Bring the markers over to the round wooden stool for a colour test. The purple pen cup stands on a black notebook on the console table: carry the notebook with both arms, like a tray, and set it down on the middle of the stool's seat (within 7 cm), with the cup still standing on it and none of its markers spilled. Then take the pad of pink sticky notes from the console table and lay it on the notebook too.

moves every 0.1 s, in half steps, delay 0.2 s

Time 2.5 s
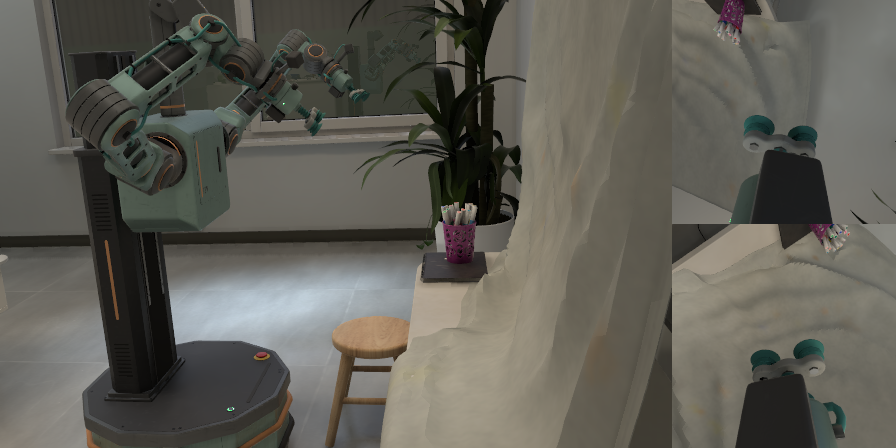C514 R488536593572568515513466593040e399523542 L515536753569561460552498586040e438529826

hold
R500504500 L500504500
R500514500e500514500 L500514500e500514500
R500528500e500530500 L500528500e500530500
R500540500e500540500 L500540500e500540500
R500550500e498544498 L500550500e500546502
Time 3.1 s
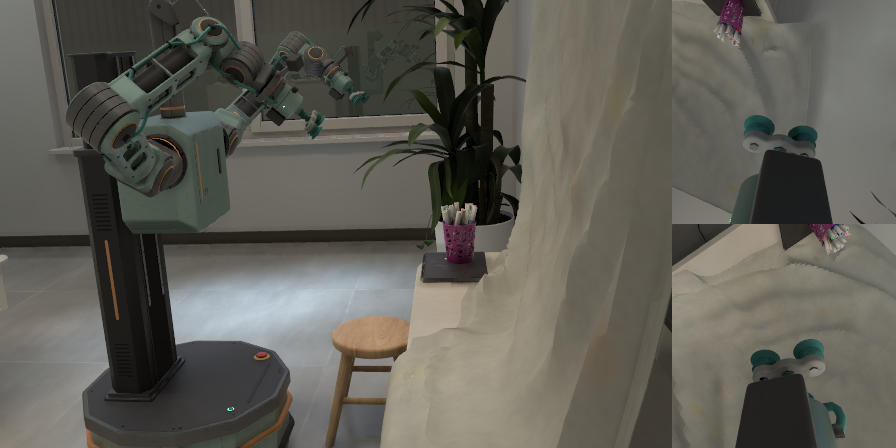C514 R488539593572568515513466593040e399524542 L515538753569561460552498586040e438530826

R500550500e498544498 L500548500e500546502
R500542500e500542500 L500542500e500542500
R500538500e500540500 L500538500e500540500
R500538500e500540500 L500538500e500538500
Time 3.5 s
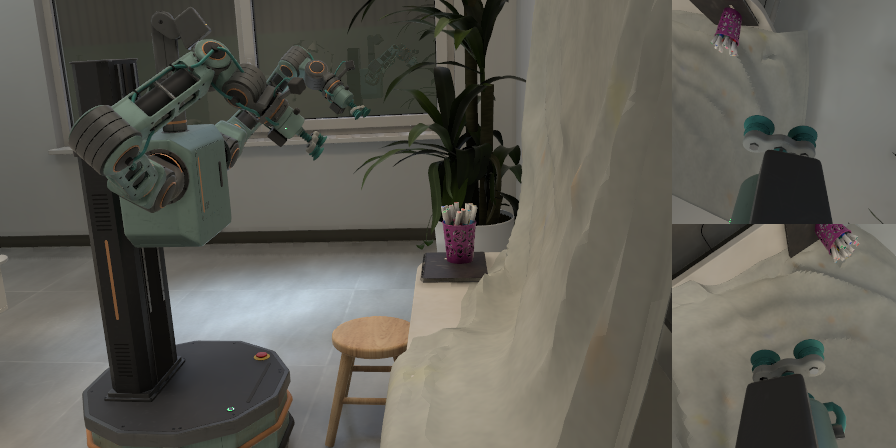C514 R488549593572568515513466593040e399533542 L515548753569561460552498586040e438539826

R500538500e500540500 L500538500e500538500
R500540500e500540500 L500540500e500540500
R500538500e500540500 L500540500e500540500
R500538500e500540500 L500540500e500540500
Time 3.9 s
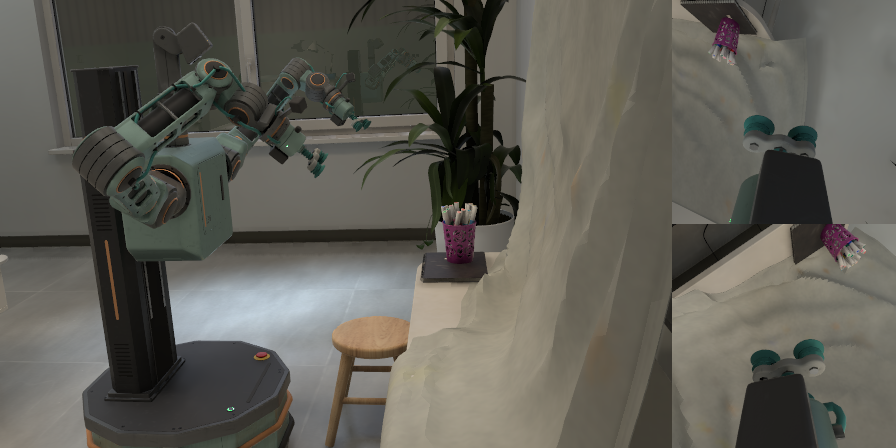C514 R488558593572568515513466593040e399542542 L515557753569561460552498586040e437548826

R500538500e500540500 L500538500e500540500
R500536500e500538502 L500534500e500538498
R500526500e502532502 L500526500e500532498
R500512500 L500512500
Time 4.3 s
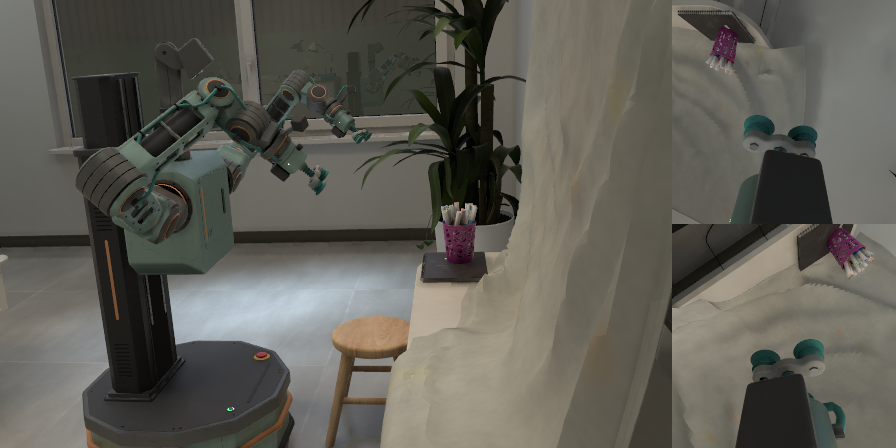C514 R488567593572568515513466593040e399551542 L515566753569561460552498586040e438557826

hold
hold
hold
hold
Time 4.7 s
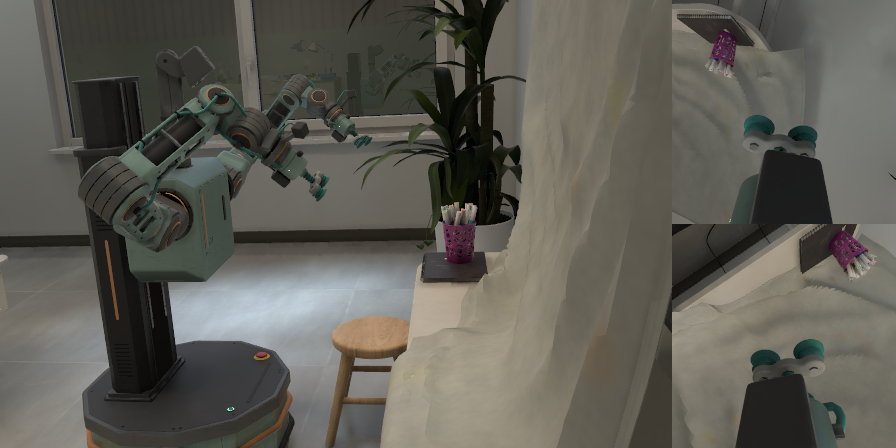C514 R488569593572567515513466593040e399555542 L515568753569561460552498586040e438561826

R502502502496496500500 L500504496504502498500
R505506507490492499500 L501506492506504499500
R511510509482488498500 L503508490508504497500
R515514513476484498500 L505510486513504495500
R517516516472480495500 L508512483514506495500
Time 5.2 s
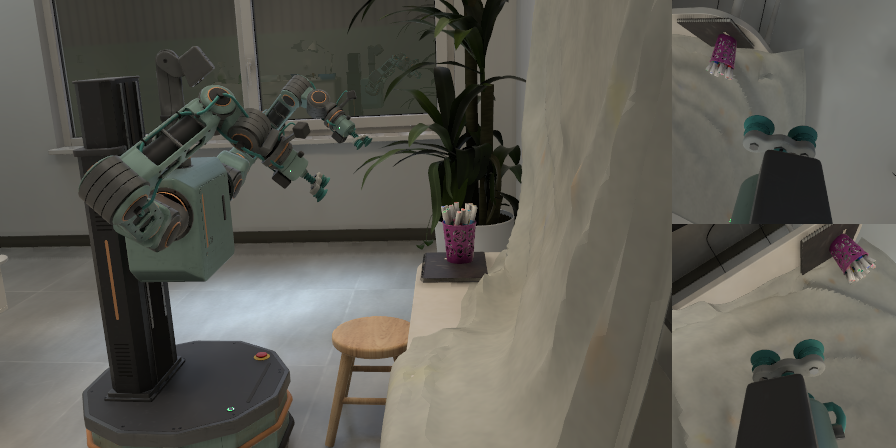C514 R488570593572568514510469595040e400555542 L515569752568561460553496585040e438560826

R517516516472478495500 L508514481516510496500
R517516516470478497500 L508516477519510494500
R518516518470478497500 L508516477519510494500
R518516518472478497500 L508516477521512494500
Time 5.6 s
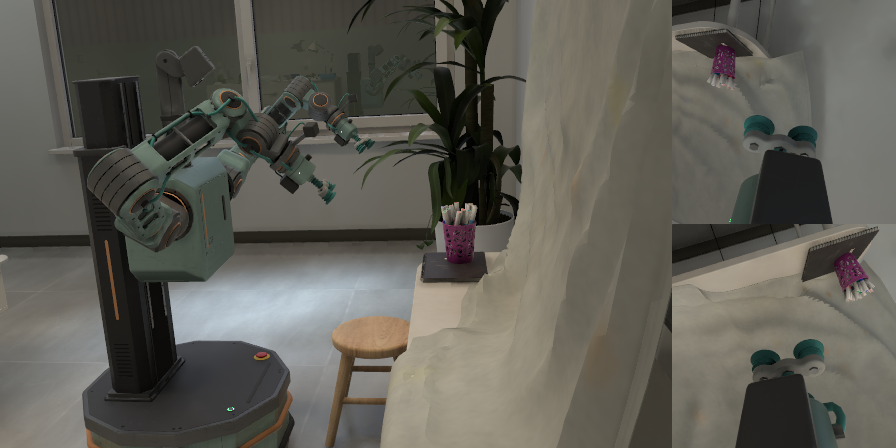C514 R492573596572568511496488599040e404552544 L517571749569563464557485581040e441557823

R517516516472478497500 L508516475521512494500
R517516516472476497500 L508516475519512494500
R518516518472476499500 L508516475519512494500
R518516518472476499500 L508518475519514494500
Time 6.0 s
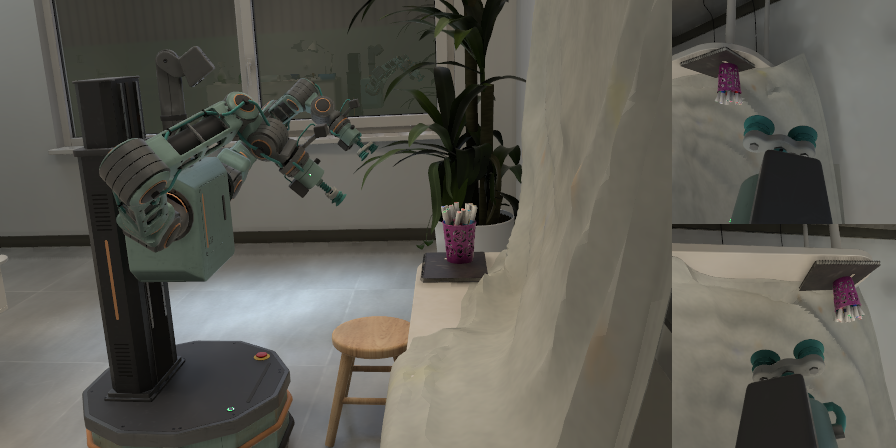C514 R496576600572569507479511597040e408548547 L519575743569565468562470573040e444552819

R518518518472476497500 L508518475519514494500
R519518516472476497500 L508516475519514494500
R519516516472476499500 L509518473518514496500
R518516518474476500500 L509518473518514496500
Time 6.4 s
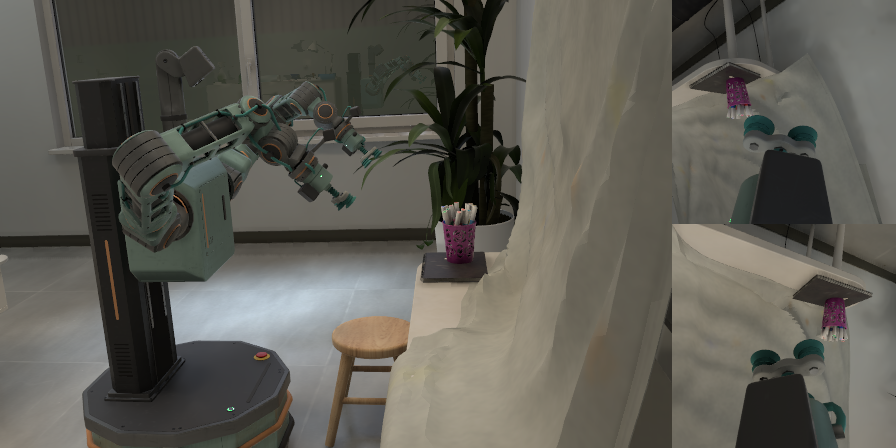C514 R500580604571570505463532587040e414545550 L521579738569566470567458561040e449548815

R518516518474476500500e527498513 L509518473518514496500
R518516518474474500500 L509518473518514496500
R518518518472474499500 L511518473517514494500
R518516518472474499500 L510516475517516494500
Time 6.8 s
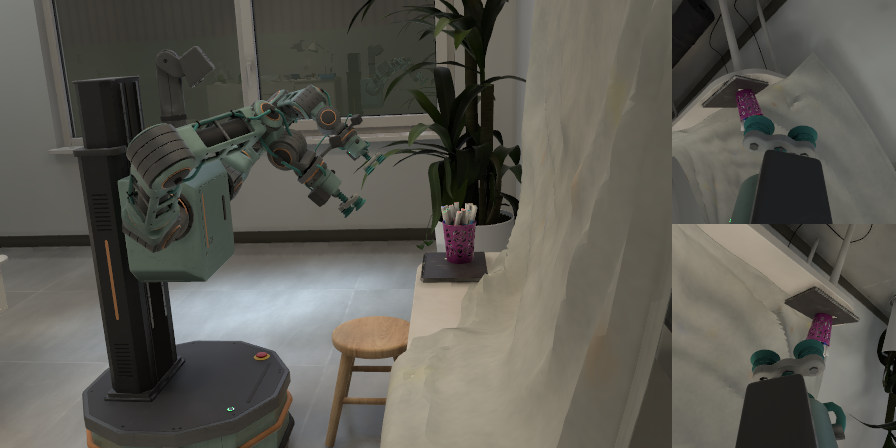C514 R504584608571570504448549570040e419543553 L523583731568568473571447547040e453544809

R518516518474474500500 L508518475516516496500
R519518516474476500500 L511518473516514496500
R519518516474476500500 L511518471518516496500
R518516518474474500500 L509518473518516496500
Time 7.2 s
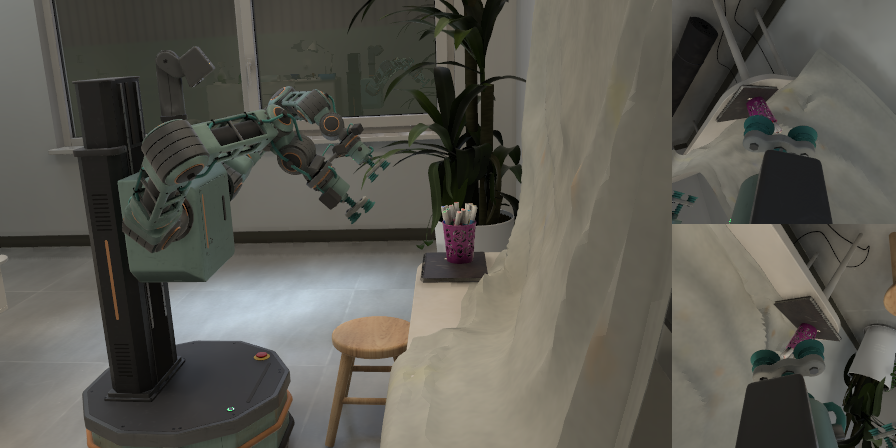C514 R508588612570571503437561547040e425542557 L525587726568569474573439531040e458541803

R520516518476474500500 L509518473516516496500
R520518518476474502500 L511518473516516498500
R518518518474472502500 L511520473516516498500
R518518518474472500500 L511520471516518498500e525504474
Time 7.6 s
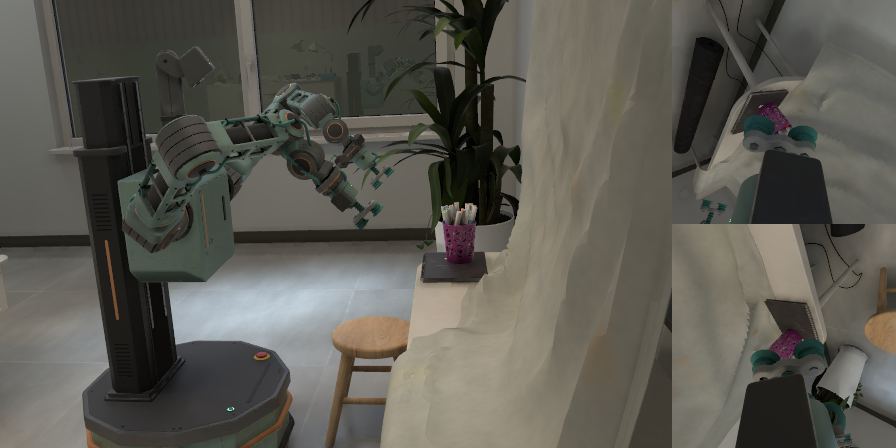C514 R513591616570571502430568521040e430541561 L527591719567570476574434513040e462539796

R520518518476474500500 L511518471514518495500
R520518518476474502500 L511520471514518495500
R518516518476472502500 L511520473516516498500
R518518518476472502500 L511520473516516498500
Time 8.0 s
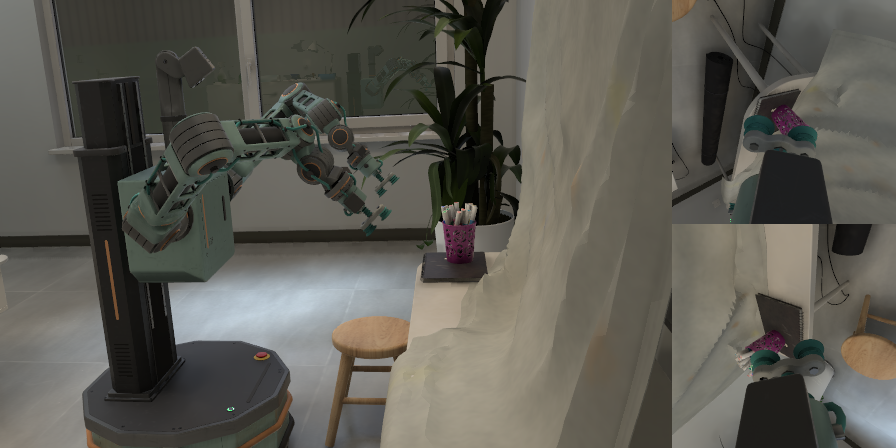C514 R517595620569572502428569493040e435540565 L530595713566571476573431495040e468539790

R520520518476472502500 L511520471514518497500
R522518518476472500500e526506519 L511520471514518497500
R520518518476472500500e526508519 L511520471516518498500
R520518518476472502500 L511520469516520499500
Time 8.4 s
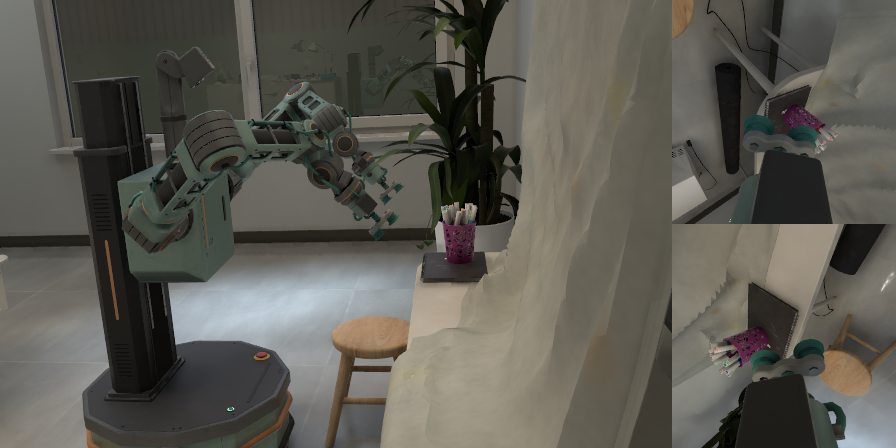C514 R522600624568574503432564465040e440540570 L532600707564573476569432478040e472538783

R520518518478472502500 L513522471514520499500
R522520518478472502500 L513522471512518499500
R522520518478472504500 L513522469514518499500
R522520518478472504500 L513524469514520499500
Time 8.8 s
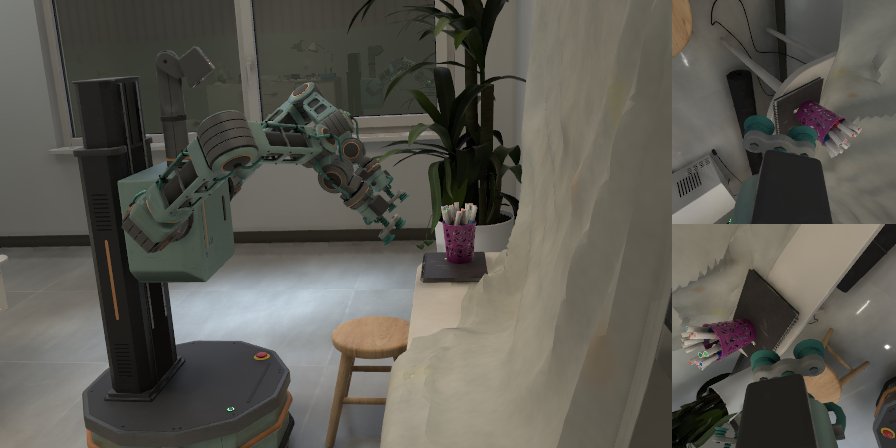C514 R526604628566575503441555440040e446541574 L535604700561575476564435460040e476539776

R522522518478472504500 L515524471514520501500
R522522518478470504500 L515524471514520503500
R522522518480470504500 L515524471512518503500
R524522518479470506500 L515526471512518505500
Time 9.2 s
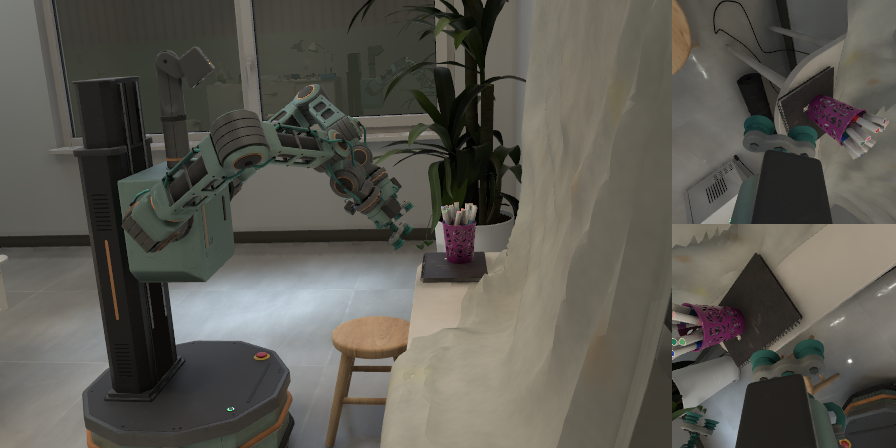C514 R531608632563577504455541421040e451541580 L538610693558578476557440444040e480540768

R526524519479470508500 L517526471511518507500
R528526519483470510500 L516524475511516509500
R529528517485472513500 L514522479509512511500
R527528513489480515500 L514520483507508511500
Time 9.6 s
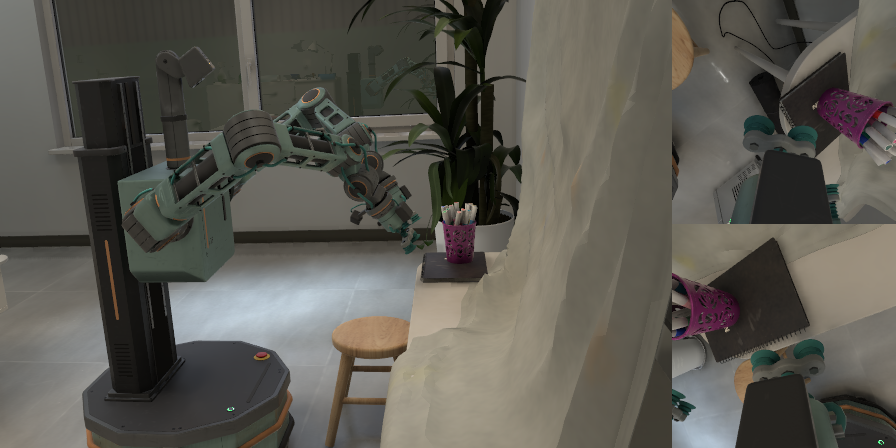C514 R537614636559581505474525407040e456542587 L542615687551582476551448431040e483542760

R521524508492488517500 L513518489507506511500
R512514505497494512500 L507510495
hold
L500498500500500500500
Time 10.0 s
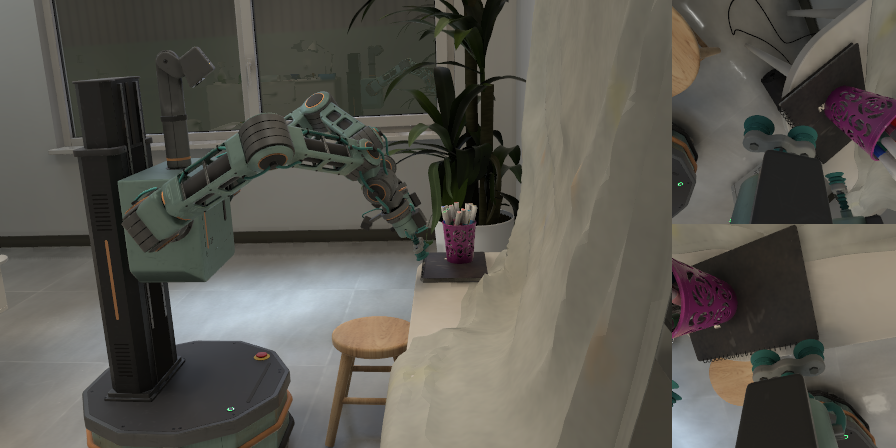C514 R543620639548588506487514402040e462545595 L545620683542588478550457425040e486545753

hold
hold
R504502500500500504500 L502504498503500506500
R506508501499500510500 L504508496507500513500
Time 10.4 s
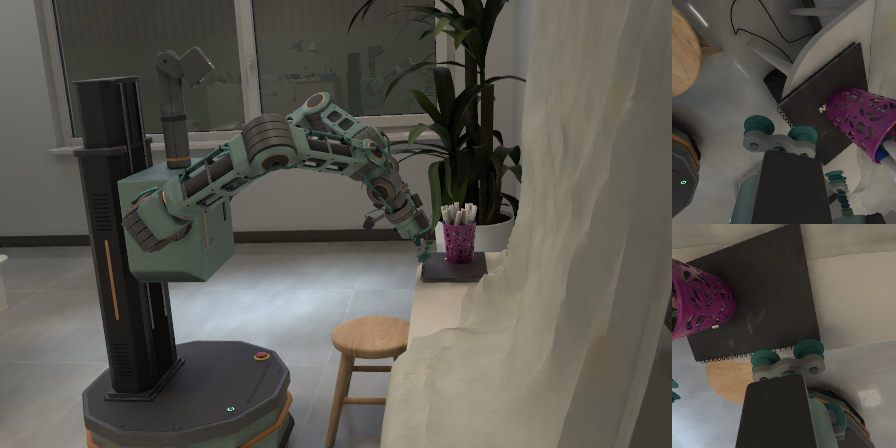C514 R543620639546588506487514402040e462545596 L545620683541588478550458424040e486545752

R510516499496500518500 L511514495512500521500
R514520501496500524460 L513520491516500528460
R516524501497500528500 L515524491517500532500
R518526502497500528500 L515526491517500532500
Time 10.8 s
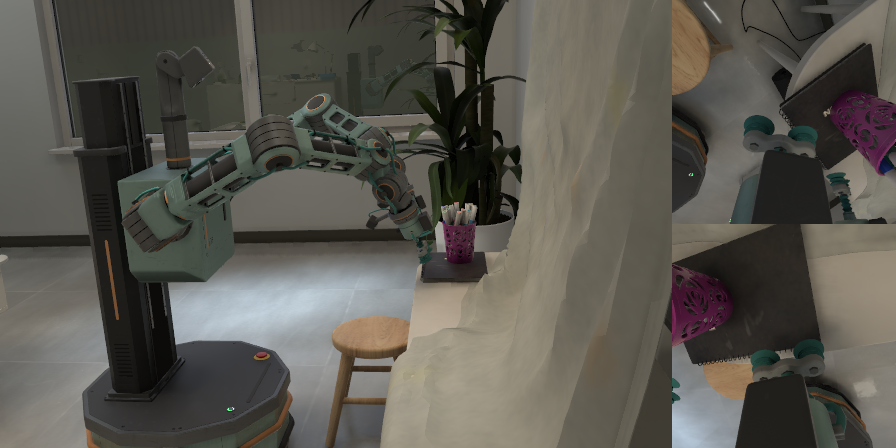C514 R545622639540592505486511402040e465547600 L546622682533593482553467422040e487546746

R516526503498500524500 L513528489514498527500
R512526503498500520500 L511528489512498521500
R508522503 L507522495507500511500
R504518500 L502518496
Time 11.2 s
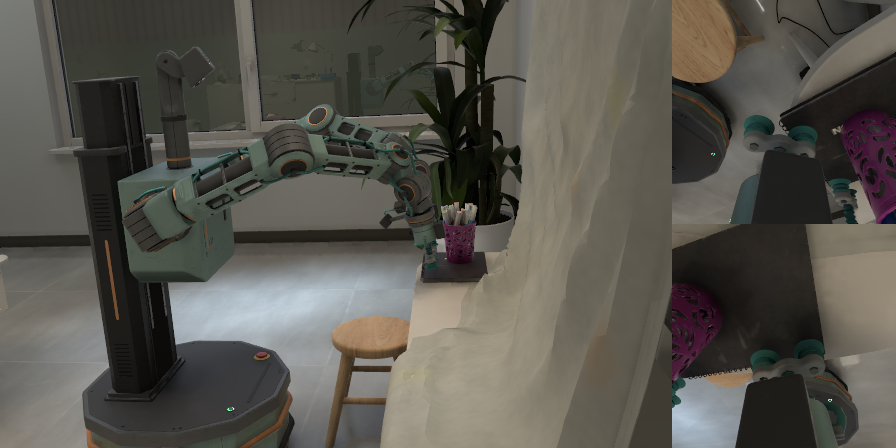C514 R548628639520598504485507401000e471553613 L550628680510599494558489420000e488554727

R500514502498500500500 L500514500500500500500
R500512500 L500512500
hold
hold
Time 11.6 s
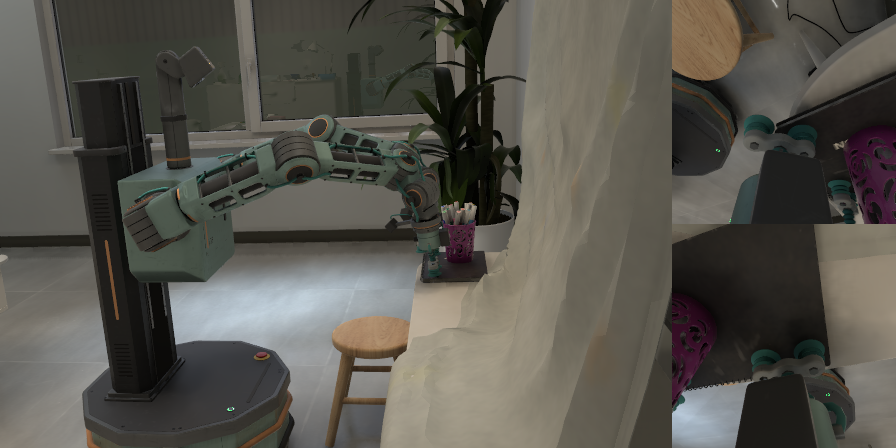C514 R549632640515599503484505401000e473557618 L550632679505600496559494419000e488558720

R500502500 L500504502
R500498500 L500498502
R500490500 L500490502
R500482500 L500480502
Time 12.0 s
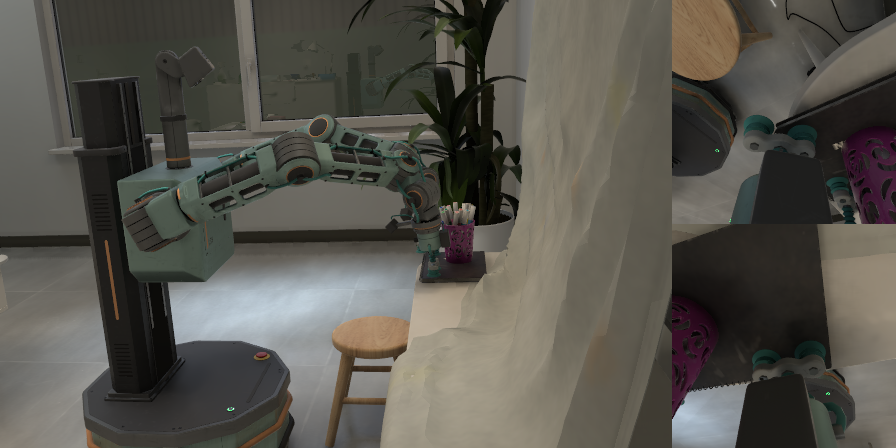C514 R549632640515599503484505401000e473558618 L551632679506600496558493419000e489558721

R500474500 L500470502
R500476498 L500468500
R500486498 L500476500
hold
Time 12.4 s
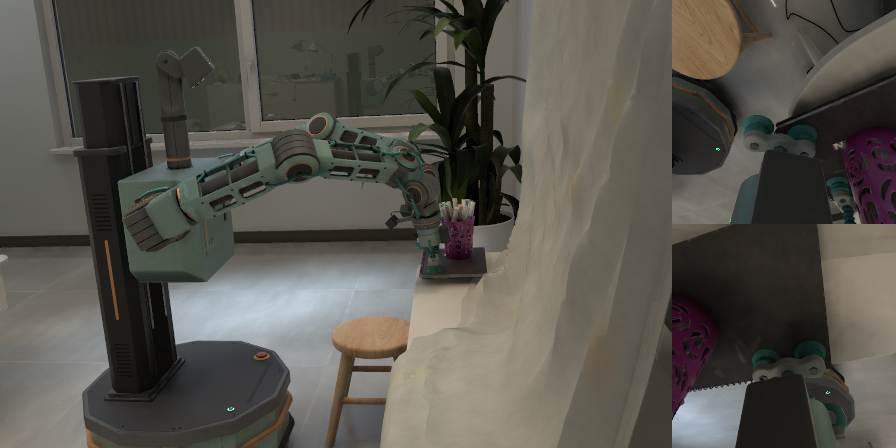C514 R549629640515599503484505401000e473556619 L551629679506600496558493419000e488557721

hold
R498500500
hold
R498500502 L498496504
R493500509 L491496513
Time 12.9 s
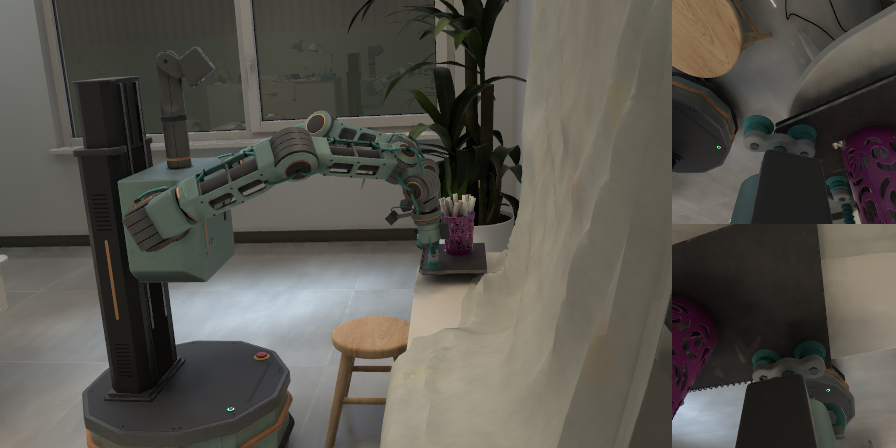C514 R549627640515599504484506401000e472555619 L551626679506600496558493419000e487555720

R486498521 L484494525
R476496538498496498500 L472492542502496502500
R467496553498494498500e494486501 L461492557
R458494566498494498500e495486506 L451492572502496502500
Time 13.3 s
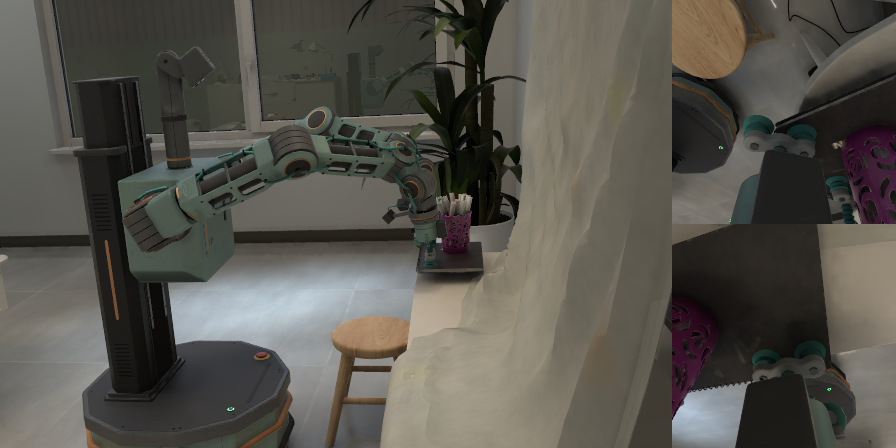C514 R547627643515599504485506401000e472554619 L548626683506600496559493419000e487553724

R451492578498494498500 L442490581502494502500e496474608
R448492582498492498500 L440490587502494502500e490480608
R448494584498492500500 L438492587502494504500e481480601
R448498582498492500500 L438496587502494504500
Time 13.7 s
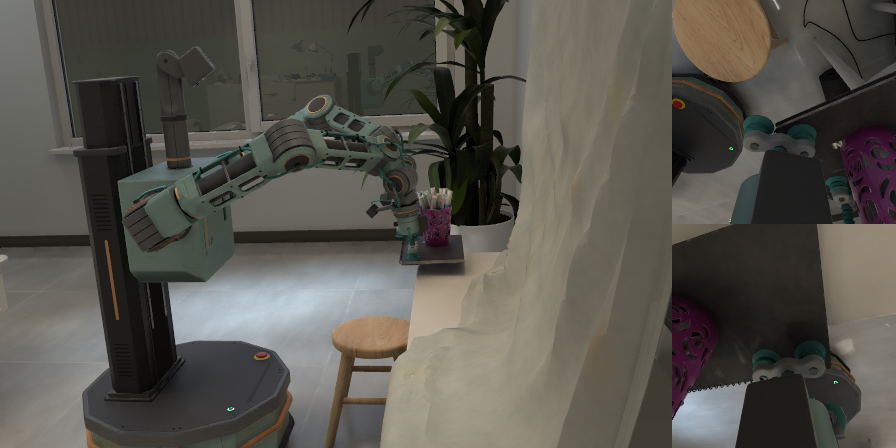C514 R538626659515599504488506401000e470551620 L537625698507600496562493422000e487547746

R450500582498492498500 L438496587504494502500
R450502584498490498500 L436498586504492502500
R448506582498490498500 L436502586502492502500
R448512582498492498500 L436510584502492504500
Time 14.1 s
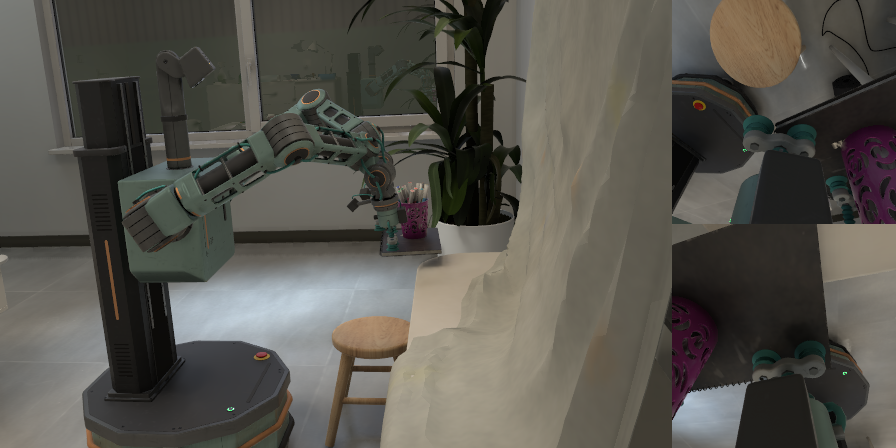C514 R526625677515599505493506400000e469548626 L524625716507600496566493425000e482543769

R450520580498490500500 L438516583504492504500
R455532576498490498500 L438530579504490504500
R457546572498490498500 L441544575504490502500
R464562563500490498500 L448560565502492502500e480544560
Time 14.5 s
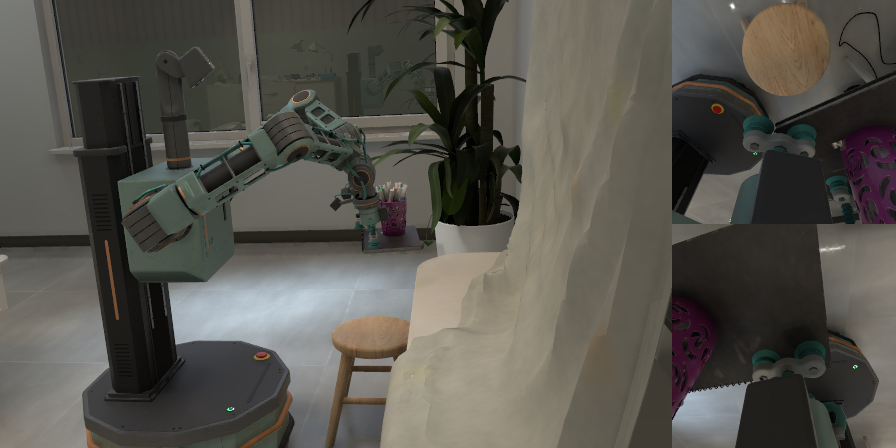C514 R516629695514599505500505400000e468548636 L511628734507600497571493429000e473544788

R469576549500492498500 L457574552502494502500e492552547
R476590538500492498500 L466586539504494502500e506554527
R483596529498494498500 L473594530504494502500e515554513
R488598519498494498500 L480598522502496502500
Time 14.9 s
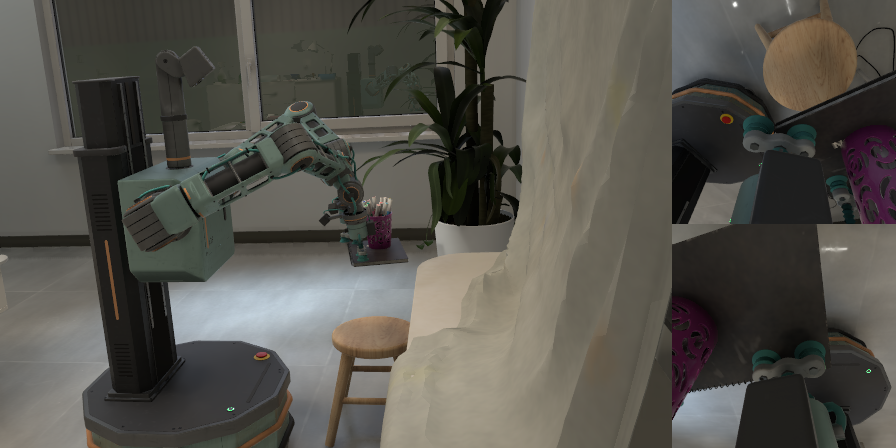C514 R508643708513599506506506400000e470555646 L501643746507600497575493434000e468553802

R491600513 L484600517
R495602508e512578517 L489600511502498502500
R498602504500496496500e513590509 L491600507
R498604502e510602505 L491602505
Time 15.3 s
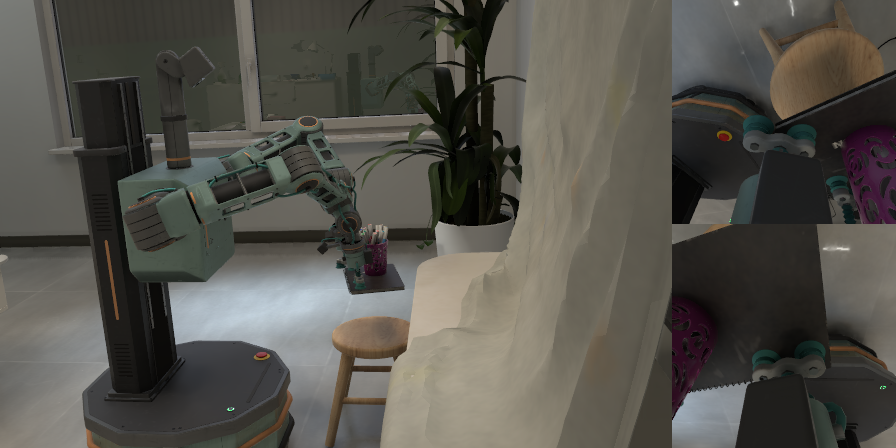C514 R506665712513599506509505401000e472569653 L497665750507600497577493436000e472566805

R498602502e506608501 L494600503
R498594502e498606498 L496594504
R500584500e492596499 L496584502
R498566500e490574501 L496566502
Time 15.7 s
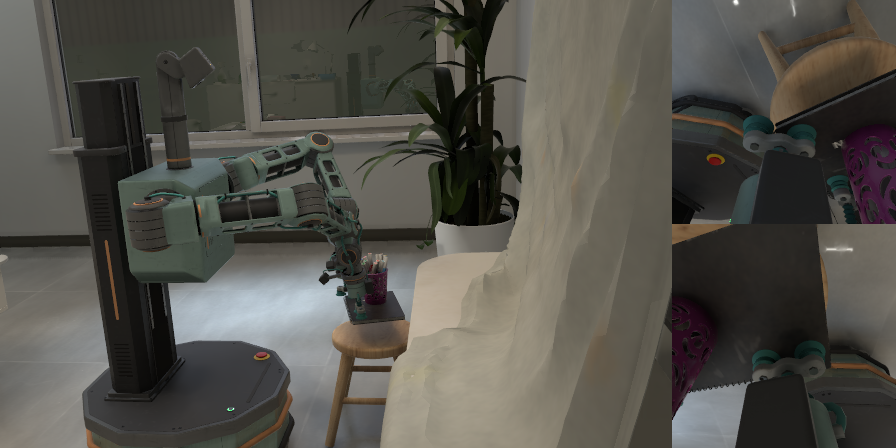C514 R505687713513599507510505401000e475591654 L496687751506600497577493437000e478579802

R500550500e490556501 L496548502502498502500
R500534500e492540501 L498532502
R500522500e494528499 L498524502
R500512500
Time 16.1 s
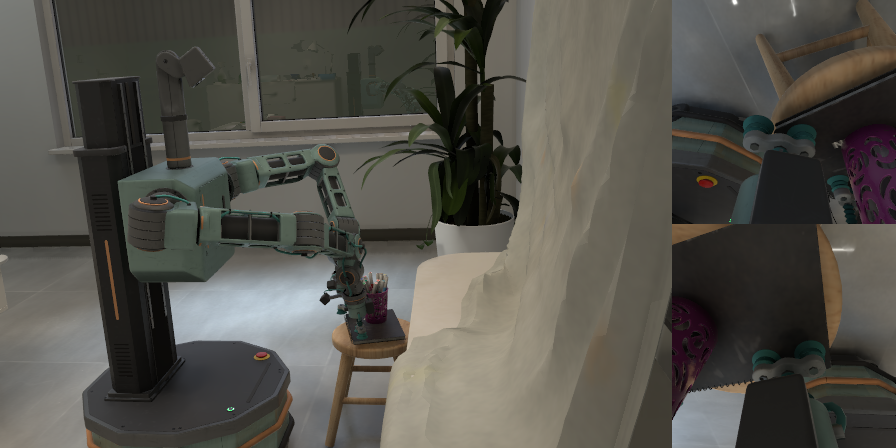C514 R505701713513599507511505401000e472608654 L496701751506600497577493437000e481588799

L498504502
hold
hold
R502504500500500496530 L500506500504500502530
hold
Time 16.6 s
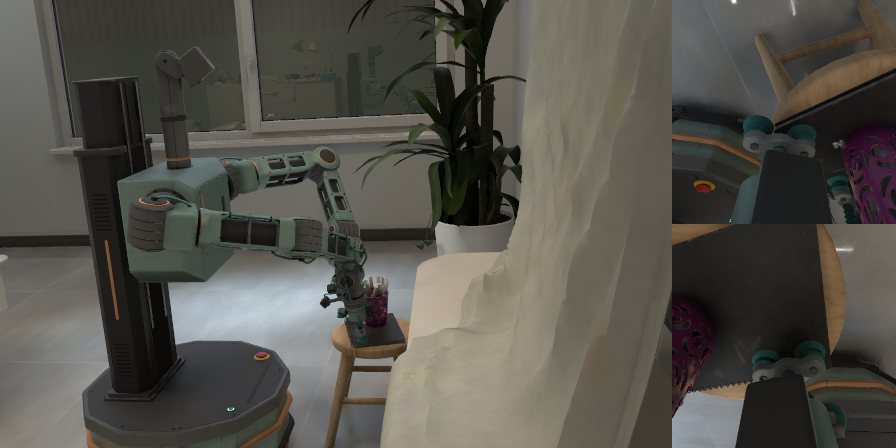C514 R505703713513599506511505401000e471611655 L496702751507600497577493437000e482590798

hold
hold
L498500500
hold
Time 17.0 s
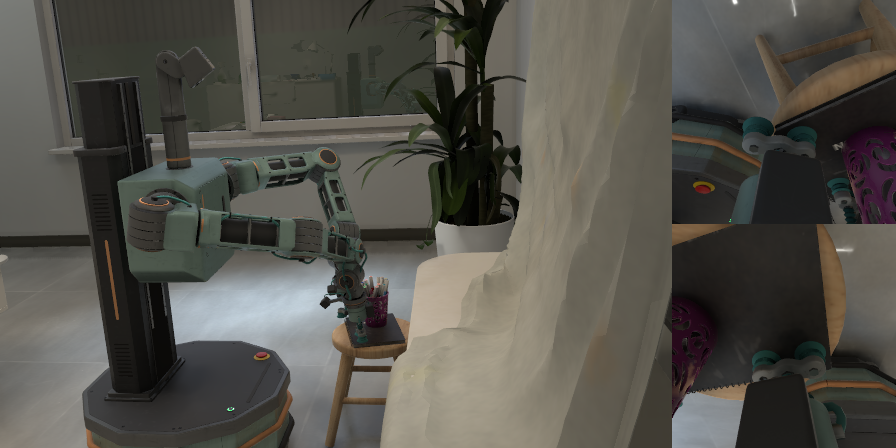C514 R505703713513599506511505401040e471611655 L496703751506600498577494437040e482591798

R498488498502500498500 L498492502
R498468496504502496500 L498476504500500496500
R499448490507506491500 L495456512503500490500
R498430482514510483500 L488442525506500482500
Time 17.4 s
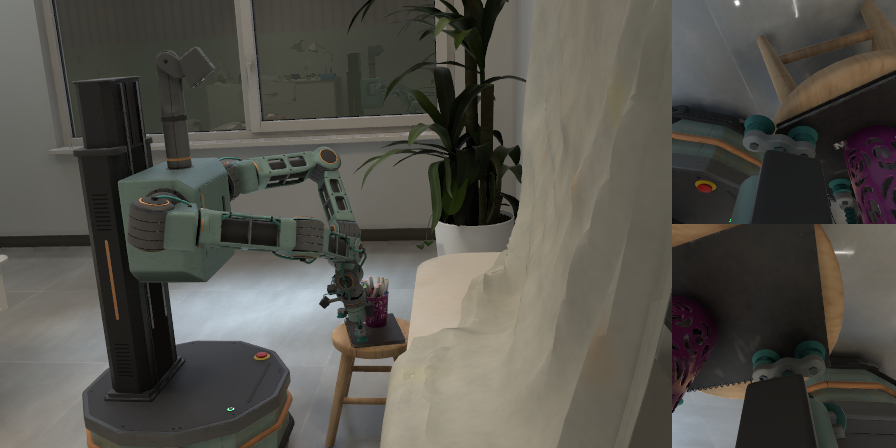C514 R505701712515599507511505401040e472611654 L496702752506600498577494437040e482590797

R498420474520512478500 L484434539506500480500
R499416470522514476500e521462404 L479432550508498481500
R499418466522516478500e513472409 L479434556507498487500
R502418460522518478500 L479436558504500498500
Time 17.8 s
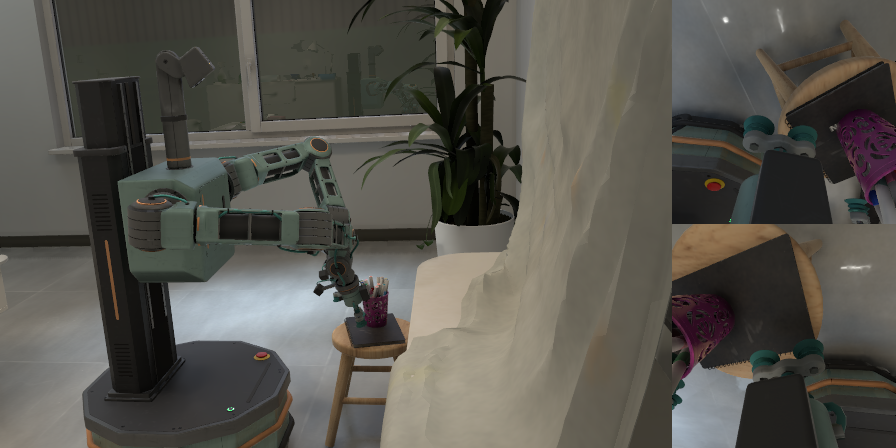C514 R505685708529594517504516401040e477602639 L493689758519598502576487437040e476583805

R504416454522518476500 L479446550503500508500
R505414450522518478500 L482460539503500514500e450492536
R507412444520518482500 L490474523501500512500e472498518
R508410440515518485500 L497488510
